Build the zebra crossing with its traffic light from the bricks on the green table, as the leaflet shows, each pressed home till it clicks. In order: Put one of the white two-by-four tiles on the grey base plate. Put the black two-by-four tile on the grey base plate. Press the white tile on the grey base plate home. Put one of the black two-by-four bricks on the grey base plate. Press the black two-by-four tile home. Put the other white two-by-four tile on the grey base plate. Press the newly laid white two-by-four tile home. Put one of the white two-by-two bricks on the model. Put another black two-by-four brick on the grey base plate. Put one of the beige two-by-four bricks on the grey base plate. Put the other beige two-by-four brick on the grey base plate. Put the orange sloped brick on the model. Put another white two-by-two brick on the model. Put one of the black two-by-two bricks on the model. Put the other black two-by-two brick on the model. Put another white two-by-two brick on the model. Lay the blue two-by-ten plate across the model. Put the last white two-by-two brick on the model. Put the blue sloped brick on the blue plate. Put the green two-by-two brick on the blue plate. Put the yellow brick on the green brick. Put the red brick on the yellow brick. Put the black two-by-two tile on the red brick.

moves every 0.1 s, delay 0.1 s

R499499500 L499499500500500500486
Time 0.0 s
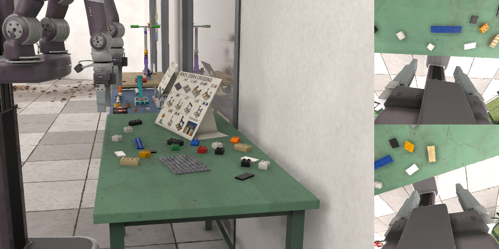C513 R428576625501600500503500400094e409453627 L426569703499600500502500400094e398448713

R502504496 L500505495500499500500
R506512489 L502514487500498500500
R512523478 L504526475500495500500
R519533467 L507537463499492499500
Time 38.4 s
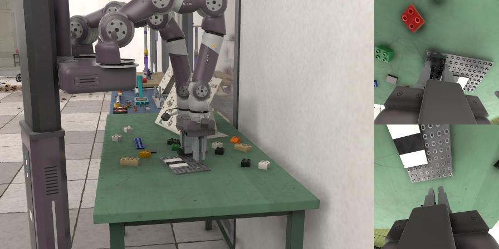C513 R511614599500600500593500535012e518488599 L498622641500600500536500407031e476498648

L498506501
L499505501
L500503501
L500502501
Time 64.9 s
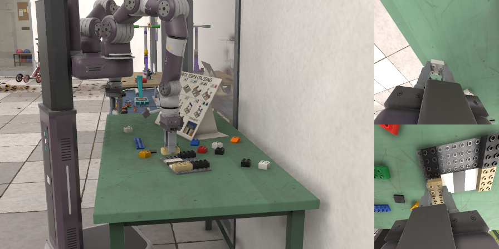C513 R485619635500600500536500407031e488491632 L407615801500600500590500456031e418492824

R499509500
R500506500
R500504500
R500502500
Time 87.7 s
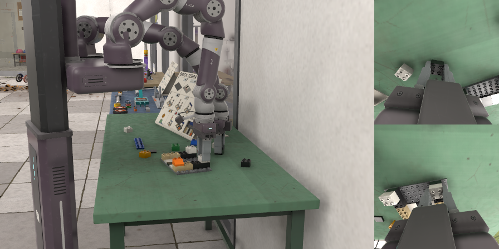C513 R515619613500600500536500407031e517492613 L531627659500600500469500405031e485517663

R499506500
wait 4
L500499500
hold
L500499500
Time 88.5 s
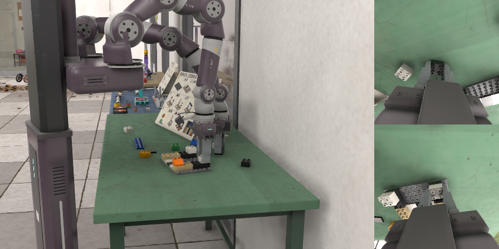C513 R515619613500600500536500407031e517493613 L531627659500600500469500405031e485517663

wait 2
R499502500 L499488500
R499499500500500500518 L497477500
L483468502
R498498500 L466465505
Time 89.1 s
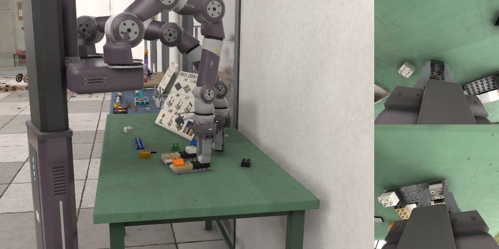C513 R515619613500600500536500407049e517493613 L531622659500600500469500405031e485511663

L453474507
R498497501 L449487507
R500489501 L460500506
R504480501500502500500 L477509504
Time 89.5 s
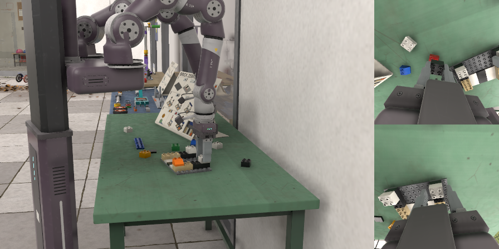C513 R515619613500600500536500407049e517492613 L513612661501600500469500405031e482491664

R521480504500509500500 L489508502
R538486507500518500500
R549497509499526500500
R553508511500530500500
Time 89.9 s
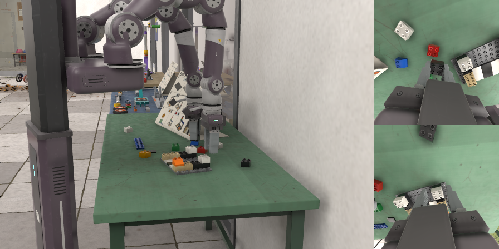C513 R524611615500600500522500403049e517485611 L507614662500600500469500405031e482491664

R552514511500529500500
R547515509500525499500
R536512507500518499500
R524507505500511499500
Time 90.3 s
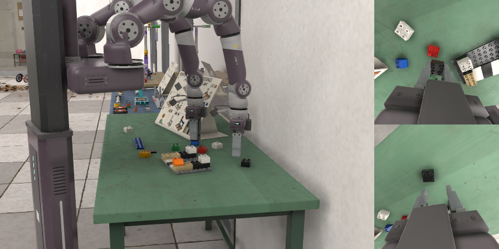C513 R547616620499600500480500402049e523495610 L507614662500600500469500405031e481491664

R511503503500505499500
hold
hold
R499499500
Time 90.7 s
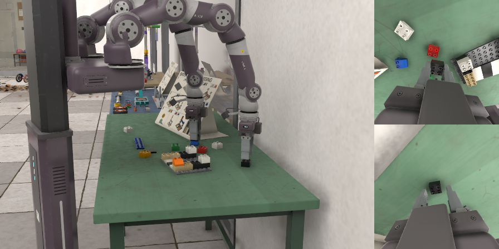C513 R553619621499600500469500405049e525499610 L507614662500600500469500405031e481491664

hold
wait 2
L498500501
hold
hold
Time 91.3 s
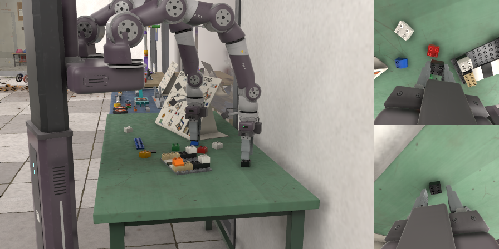C513 R554619621500600500470500405049e525499610 L507614662500600500469500405031e481491664

hold
R498506502 L498492495500507499500
R498513504 L497486490500516499500
R498514503 L495487485500523500500
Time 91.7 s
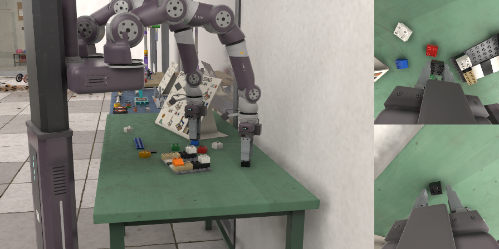C513 R553621622499600500470500405049e525500610 L507612661501600500461500408031e481490663

R498512501 L494491480500527501500
R499507500 L493495478500529501500
R499502500500500499460 L494497477500529500500
R499499501500500499460 L494499476500529499500
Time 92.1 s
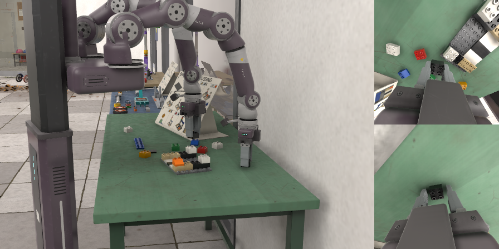C513 R553626622500600500470500405048e525506611 L505609652500600500427500432031e479486657

R499498501500500500465 L493501476500528500500
L494506482500520500500
R499499500 L496509488499512500500
L498506494499506500500
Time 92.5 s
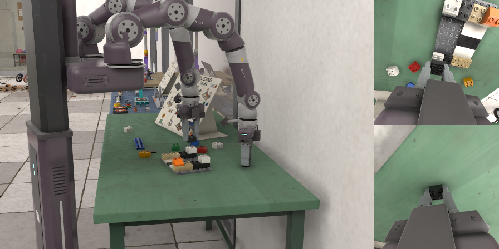C513 R553625622500600500470500405031e525506611 L502611643500600500408500462031e478487650

hold
hold
hold
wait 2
L499503502
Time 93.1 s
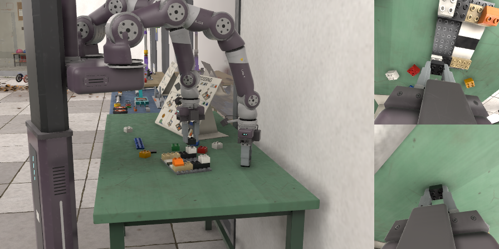C513 R553626622500600500470500405031e525506611 L502612642500600500406500465031e478489649

L499506502500499500500
L500505501
L500503500
L499502499
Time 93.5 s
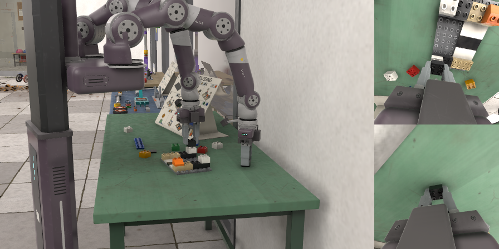C513 R553626622500600500470500405031e525506611 L503614643500600500407499464031e479491649

hold
hold
hold
L499502500
L499504500
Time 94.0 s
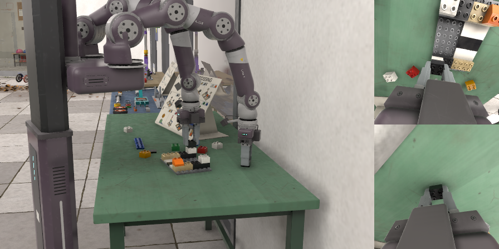C513 R553625622500600500470500405031e525506611 L503615642500600500407500464031e479492649

L499506500
L499507500
L499506500
hold
hold
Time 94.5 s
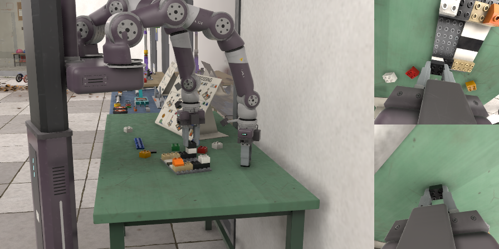C513 R553625622500600500470500405031e525506611 L503616642500600500407500464031e479493649

L499502501
L499499501500500500518
hold
hold
hold
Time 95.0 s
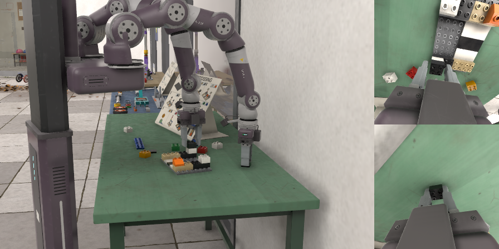C513 R553626622500600500470500405031e525506611 L503616642499600500407499464049e479493649

L498497500
L498488500
R499497500 L497479503500499499500
R499488500500499499500 L488475518500493499500
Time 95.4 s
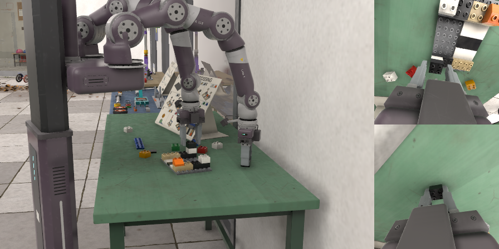C513 R553625622500600500470500405031e525505611 L503612642500600500407500464049e478488649

R495478500500497499500 L477477534500487500500
R480470497499490500500 L470487544500483501500
R464468493499481501500 L467497549500480501500
R453476490500474501500 L466503549500479500500
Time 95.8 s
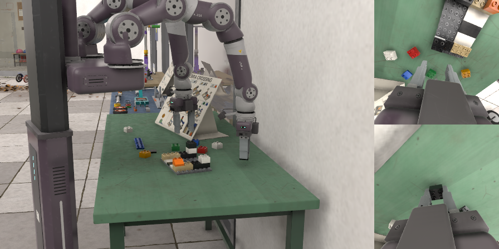C513 R550617622501600500477500403031e523496611 L494605655500600500414500449049e476480658

R448485488500472501500 L467506548500478500500
R446490488500472501500 L468507547500477500500
R446494489500474501500 L467507548500476500500
R457500491500481501500 L465508550500474500500
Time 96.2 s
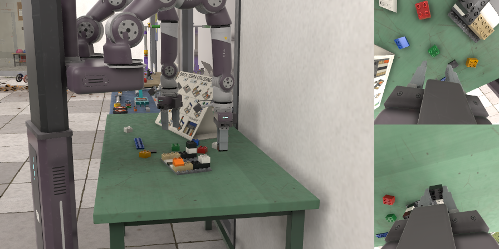C513 R528609616501600500517500401031e517484611 L481607676501600500436500423049e474480675

R473506494499490500500 L465508550500473500500
R486506497499496500500 L466508551501473501500
L465508552501473501500
L465507551501473500500
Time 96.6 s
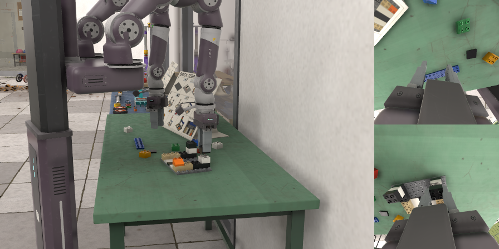C513 R515611613501600500536499407031e514484612 L466610697501600499471499404049e467483699

L465507550501473500500
L465507550501474501500
L465507551501474501500
L465507551501475501500
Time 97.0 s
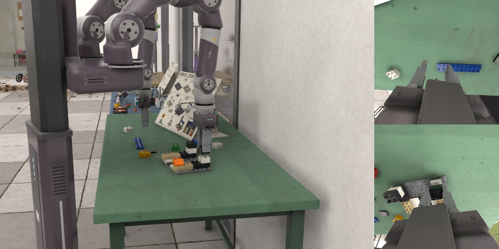C513 R515611613500600500536499407031e514484612 L451614719501600499511499401049e451486721

L465507551501477501500
L467507549501479500500
L469506547501481500500
L474505538501486500500
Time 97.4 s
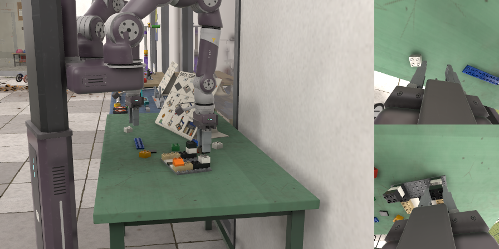C513 R515611614500600500536499407031e514484612 L436617741500600499544499410049e433490735

L482503527501491500500
L489501515501495500500
hold
L499499500
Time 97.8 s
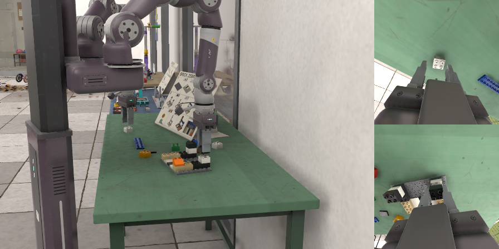C513 R515611614501600499536499407031e514484612 L428619754500600500558500418049e424493740

L500499500500500500500
hold
hold
hold
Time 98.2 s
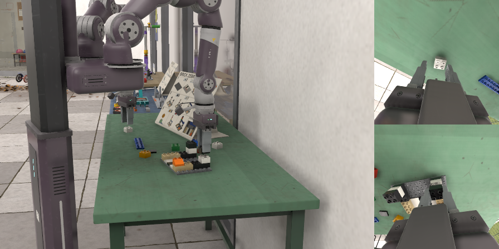C513 R515611614500600499536499407031e514484612 L427619754500600500558500418049e424493740

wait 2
R500500498 L500499498
hold
R500500498 L500498498
hold
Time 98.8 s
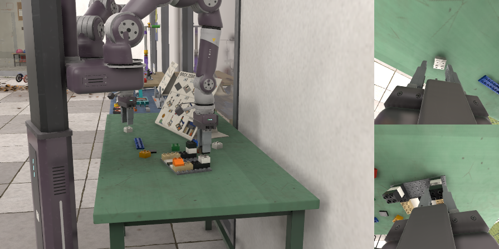C513 R515611613500600499536499407031e514485612 L428619754500600500558500418049e424493740

L500499499
R499500499 L500502498
R499503499501499500500 L501507494
R499506499 L502513491500499500500
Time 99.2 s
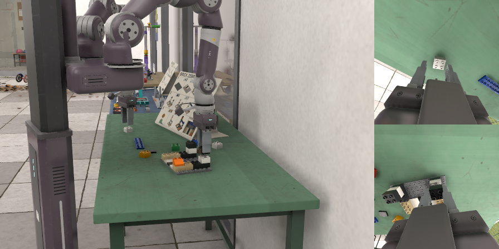C513 R515611613501600500536499407031e515485612 L428620753500600500558500418049e424493740

R500505499500500500500 L502516494
R501503500 L501515498
R500502500 L500508499
R500501499e501501500 Le499504496
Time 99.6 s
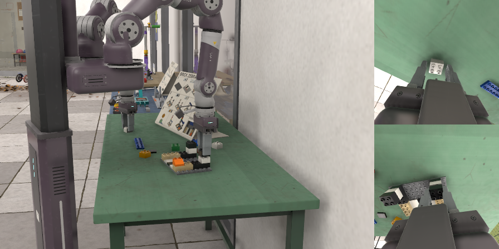C513 R516614613500600500536500407031e515487612 L428627751500600500559500419049e426499741

Re503501501
hold
L500499500
hold
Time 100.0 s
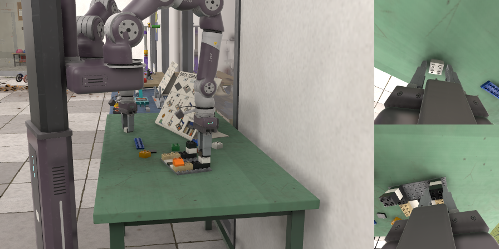C513 R516614613500600500536500407031e516487612 L428627751500600500559500419049e425500740

L499499499500500500460
R499502499 L499499499500500500460
R499505499 L500499499500500500460
R499507499
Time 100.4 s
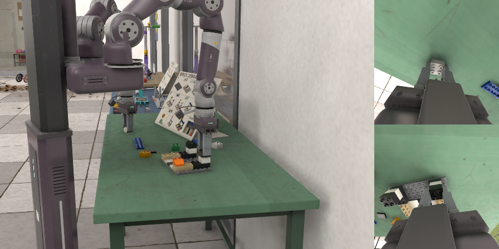C513 R516614613501600500536500407031e516488612 L428627751500600500558500419031e425500740

R499506499 L500499499
R499506499
hold
hold
R499503499 L502488497
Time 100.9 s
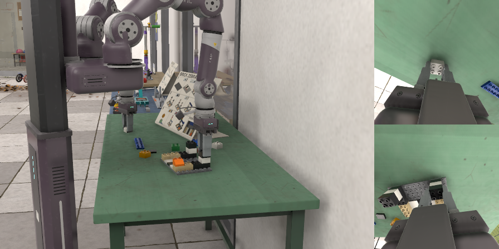C513 R516615613501600500536500407031e516488612 L428627751500600500558500419031e425500740

R499500499500500500518 L506478491
R499499499 L516478475500501500500
L527482457500503500500
L534486448500503500500
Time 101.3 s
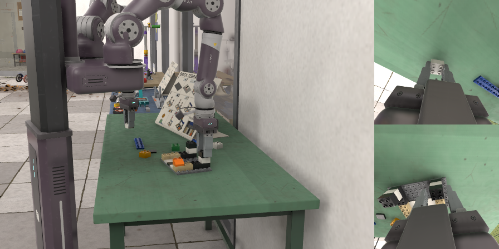C513 R516615613501600499536499407049e516488613 L432620746500600500558500419031e429493737

R500497499 L536490445500503500500
R501488499 L536492445499504499500
R504478497 L536492445499504499500
R519477491 L536492445499504499500
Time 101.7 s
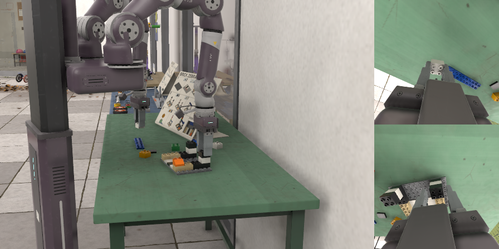C513 R516612613501600500536499407049e516486612 L447615724499600501554501416031e448488723

R537483485e502490488 L535493444499504499500e544494453
R547500481e510506474 L537492445499505499500e526498475
R547516481500500500500 L537493445499505499500
R533521485 L536493444500504500500
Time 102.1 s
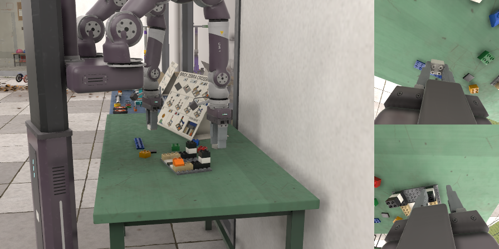C513 R530607608500600500536500407049e517481604 L463612700500600500548500412031e466484702

R517518492 L536492444499504500500
R506511497 L535492445498504499500
L534492447498504499500
L535492448499504499500
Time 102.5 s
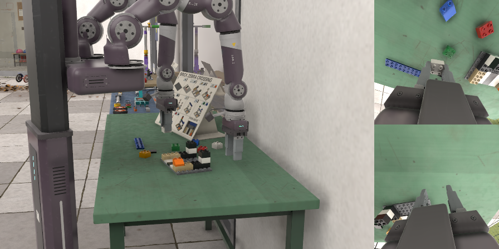C513 R540614604500600500536500407049e522490599 L479609676500600501543501410031e474481675

R498499501500500500500 L536492447500504500500
L536493446500504500500
R499500500 L532496450499503500500
L523501463
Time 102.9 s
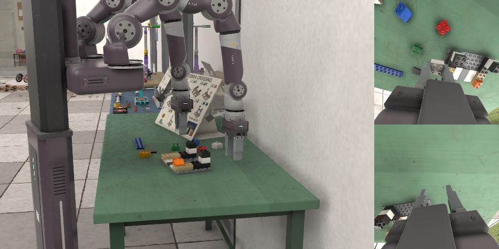C513 R540614604500600500536500407049e522490599 L495606653500600501538501407031e475481656

L514506478499501499500
L507505490
hold
hold
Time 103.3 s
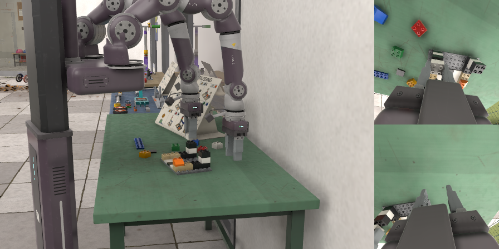C513 R540615604500600500536500407049e522490600 L503608642500600500536500407031e476485649

hold
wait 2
R499498501 L498500502
R499498502
hold
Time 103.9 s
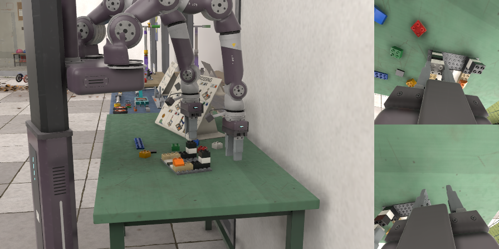C513 R540614604500600500536500407049e522490600 L502608642500600500536500407031e476485649

hold
hold
L499502500
R498499500 L499505499
L499505500
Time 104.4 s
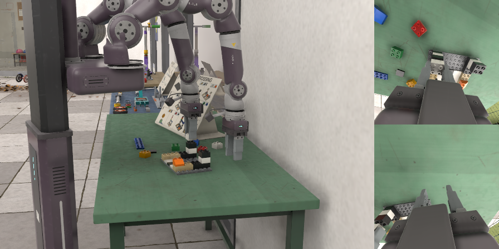C513 R540614604500600500536500407049e522490600 L502608642500600500536500407031e476486649

L500503501
L500501501
L500501501
hold
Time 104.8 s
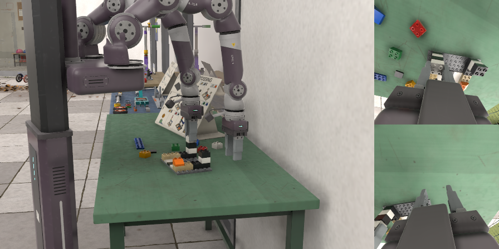C513 R540614604500600500536500407049e522490600 L503610642500600500536500407031e477488649

L499500500
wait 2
L499502500
L499505500
L499507500
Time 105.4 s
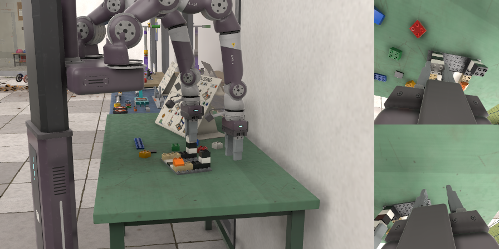C513 R540614604500600500536500407049e522490600 L503610642500600500536500407031e477488649

L499507500
hold
L499507501
hold
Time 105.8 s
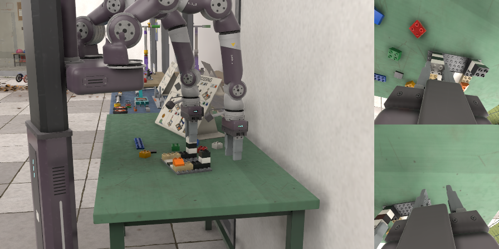C513 R540614604500600500536500407049e522490600 L503611642500600500536500407031e477489649

hold
L499503500
L499500500500500500518
L499499500
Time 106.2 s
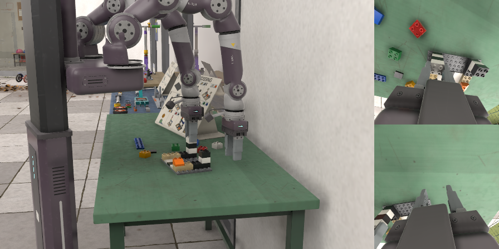C513 R540614604500600500536500407049e522490600 L503611642500600500536500407031e477489649

hold
hold
L498497501
L498488501
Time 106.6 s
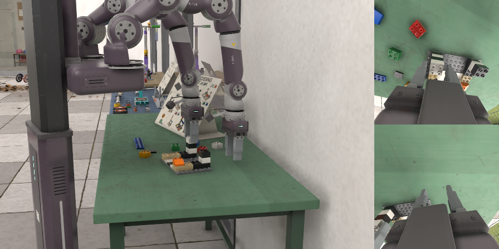C513 R540614604500600500536500407049e522490600 L503611642500600500536500407049e477488649

R499499502 L496479503500498499500
R498500511500499500500 L483479516500491500500
R497500524500498500500 L469484530500482500500
R495501540500496500500 L462496538500475500500
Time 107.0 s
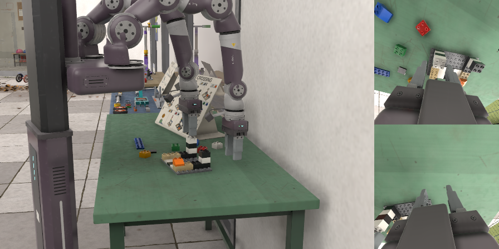C513 R540615606500600500537500407049e522490601 L500604645500600500542500409049e474481652

R494502553500494500500 L458507542500470500500
R494502559500493499500 L459512541500468501500
R493503561500492500500 L461514539500468501500
R493503562501492500500 L461515538500468500500
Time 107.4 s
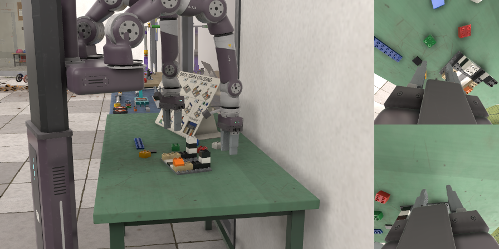C513 R537616627500600499544499410049e518493617 L483605662500600500576500435049e473478663

R493503562501491500500 L461515538500468500500
R493502562501491500500 L460515538501468500500
R493502561501492500500 L459516539501468500500
R494502560501493500500 L460516540501470500500
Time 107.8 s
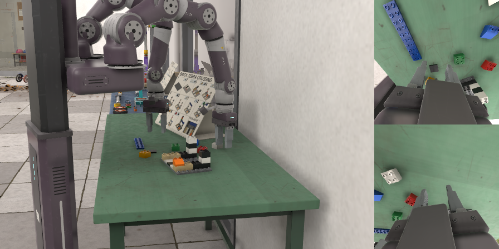C513 R534617655500600499556499417049e510498634 L466612679500600499598500478049e472485680

R495502556501494500500 L462515537501475501500
R496502543501495500500 L470511528501482501500
R497501528 L480507518501489500500
R498500513502499500500 L490503509501494500500
